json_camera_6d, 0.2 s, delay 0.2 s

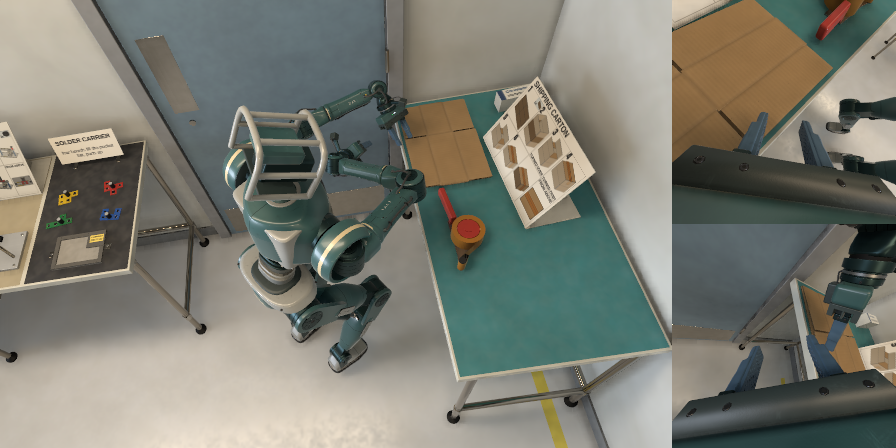R 98 -274 1789, 50 -35 79, 61 -51 -61, 61. L 254 -319 1812, 51 80 33, -76 59 -26, 44. Base. Camera 1468, -11 -52 -85
{"right": {"position": [0.098, -0.274, 1.789], "rotation": [-0.616, -0.787, 0.034, 0.613, -0.505, -0.607], "gripper": 0.061}, "left": {"position": [0.254, -0.319, 1.812], "rotation": [0.407, 0.118, -0.906, -0.761, 0.593, -0.265], "gripper": 0.044}, "base": [0.000, 0.000, 0.000]}

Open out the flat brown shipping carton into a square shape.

{"right": {"position": [0.097, -0.274, 1.788], "rotation": [-0.616, -0.787, 0.034, 0.612, -0.505, -0.608], "gripper": 0.061}, "left": {"position": [0.253, -0.319, 1.811], "rotation": [0.406, 0.117, -0.906, -0.760, 0.593, -0.264], "gripper": 0.044}, "base": [0.090, -0.015, -0.015]}
